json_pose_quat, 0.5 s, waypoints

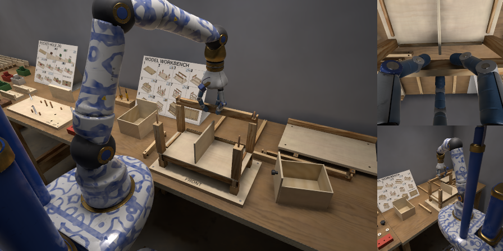R 470 -163 242, -3 0 -100, 54 84 -2, 37, tips 0 -26 147, 23 13 147, -22 13 147. Base. Camera -241 -477 697, 71 42 -56, 49 -87 -5
{"arm": {"position": [0.470, -0.163, 0.242], "rotation": [0.014, -0.279, -0.960, 0.004], "gripper": 0.037, "thumb": [0.000, -0.026, 0.147], "index": [0.023, 0.013, 0.147], "middle": [-0.022, 0.013, 0.147]}, "base": [0.000, 0.000, 0.000]}

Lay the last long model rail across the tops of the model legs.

{"arm": {"position": [0.468, -0.163, 0.303], "gripper": 0.036, "middle": [-0.023, 0.013, 0.147]}}
